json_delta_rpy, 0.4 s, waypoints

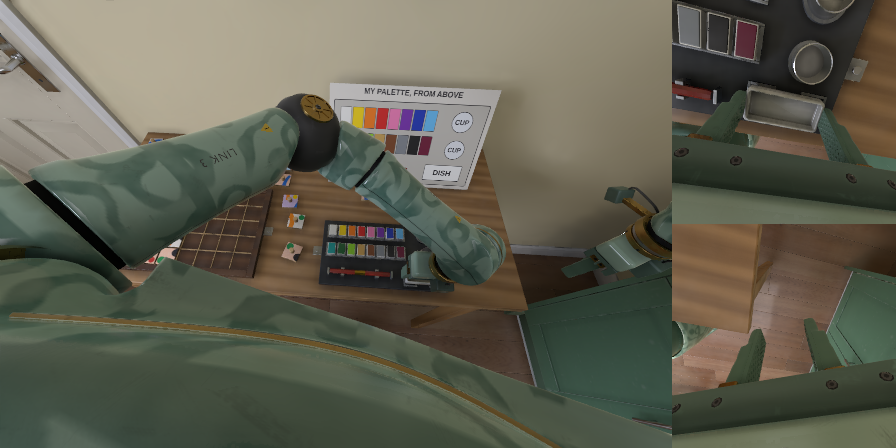R 420 -398 106, 0 -1 -100, 64 -77 1, 44. L 332 -120 34, 13 3 -99, 24 -97 0, 79. Base. Camera 117 19 584, 44 15 -88, 31 -95 0

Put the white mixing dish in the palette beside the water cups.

{"right": {"position": {"x": 0.1, "y": 0.4, "z": 0.2}}, "left": {"position": {"x": -0.2, "y": -1.9, "z": -1.7}, "rotation": {"roll": 0.0, "pitch": 0.1, "yaw": 0.1}, "grip": 0.63}, "base": {"forward": 0.0, "left": 0.2, "turn_left": 0.0}}
